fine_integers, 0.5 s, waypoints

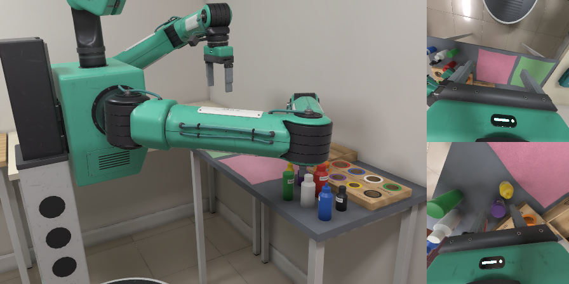R 604 -240 55, 0 -1 -100, 64 77 0, 54. L 421 -47 318, 0 0 -100, 0 100 0, 110. Base. Camera -132 -1101 546, 42 85 -33, 89 -46 -5
60438,-24028,5545,10675,29461,-126,5416,42091,-4738,31752,12,-31408,-17,11000,0,0,0

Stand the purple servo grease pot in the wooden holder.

60436,-24038,3396,10651,29541,-106,5416,42219,-4757,31698,11,-31415,-6,11000,20,-9,-3
